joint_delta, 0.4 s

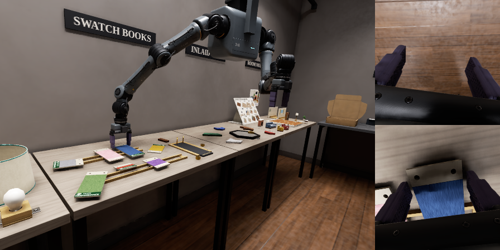R joints -14 58 -114 32 36 16 104, -118 -695 24, 0 0 -100, -22 98 0, 86. L joints 13 -6 -43 100 11 -115 34, 389 -45 308, 0 0 -100, 0 100 0, 94. Torso joints 652. Base. Camera 991 -999 382, -81 55 -20, 55 83 6

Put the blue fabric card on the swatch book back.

R500500500500500500500478 B500500500
